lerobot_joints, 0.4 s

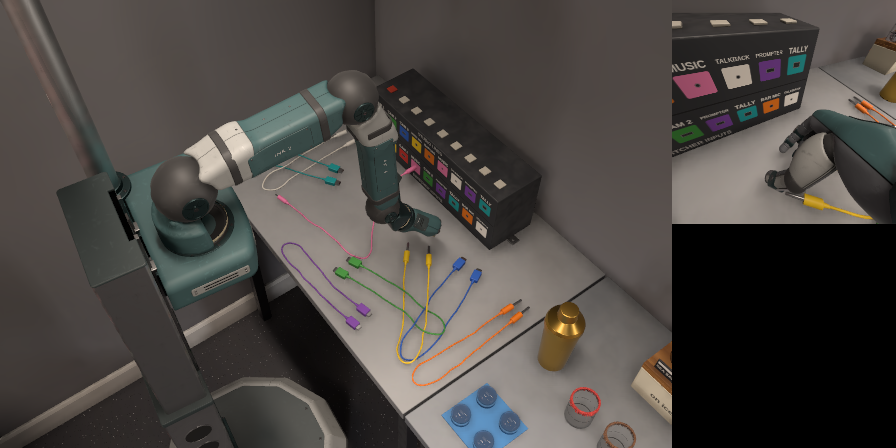R joints -2 76 100 -32 59, 592 53 64, 20 52 -83, 70 -67 -25, 19, tips 15 23 124, 15 71 125, 6 43 74. Torso joints 929. Base. Camera -37 -884 1497, 24 57 -78, 89 -46 -6
{"j1.pos": -1.7, "j2.pos": 76.1, "j3.pos": 100.0, "j4.pos": -31.9, "j5.pos": 59.3, "grip.pos": 20, "thumb_x.pos": 14.9, "thumb_y.pos": 23.1, "thumb_z.pos": 124.3, "index_x.pos": 15.1, "index_y.pos": 71.2, "index_z.pos": 125.4, "middle_x.pos": 6.4, "middle_y.pos": 43.4, "middle_z.pos": 73.9, "t1.pos": 929.0, "forward.pos": 0.0, "left.pos": 0.0, "turn_left.pos": 0.0}

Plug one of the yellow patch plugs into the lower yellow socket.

{"j1.pos": 4.7, "j2.pos": 78.2, "j3.pos": 95.8, "j4.pos": -34.0, "j5.pos": 28.3, "grip.pos": 0, "thumb_x.pos": 16.7, "thumb_y.pos": 43.4, "thumb_z.pos": 118.6, "index_x.pos": 17.4, "index_y.pos": 48.4, "index_z.pos": 119.2, "middle_x.pos": 6.5, "middle_y.pos": 43.4, "middle_z.pos": 71.6, "t1.pos": 929.1, "forward.pos": 0.0, "left.pos": 0.0, "turn_left.pos": 0.0}
